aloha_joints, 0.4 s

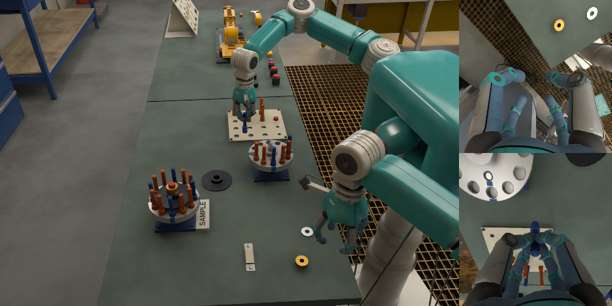R joints 92 76 -93 101 -78 75 -86, 469 -351 144, 0 0 -100, 61 -79 0, 5, tips 0 -9 123, 9 0 123, 0 10 123, -10 0 123. L joints 81 73 -55 111 -76 102 -33, 421 295 259, 1 0 -100, 0 -100 0, 45, tips 0 29 123, 29 0 123, 0 -29 123, -29 0 123. Torso joints 416. Base. Camera 722 765 890, -14 -77 -62, -98 19 -2
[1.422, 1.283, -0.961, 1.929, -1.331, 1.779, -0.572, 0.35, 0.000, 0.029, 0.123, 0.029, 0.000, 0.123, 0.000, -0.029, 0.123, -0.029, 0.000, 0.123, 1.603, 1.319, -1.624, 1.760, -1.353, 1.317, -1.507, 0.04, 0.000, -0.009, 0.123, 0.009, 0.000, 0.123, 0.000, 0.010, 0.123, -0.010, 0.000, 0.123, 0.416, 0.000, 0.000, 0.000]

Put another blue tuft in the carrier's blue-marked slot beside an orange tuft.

[1.421, 1.283, -0.960, 1.929, -1.331, 1.778, -0.572, 0.36, 0.000, 0.030, 0.124, 0.029, 0.000, 0.124, 0.000, -0.029, 0.124, -0.029, 0.000, 0.124, 1.665, 1.146, -1.584, 1.792, -1.340, 1.346, -1.360, 0.00, 0.000, 0.008, 0.112, -0.014, 0.000, 0.107, 0.000, -0.015, 0.106, 0.013, 0.000, 0.107, 0.417, 0.000, 0.000, 0.000]
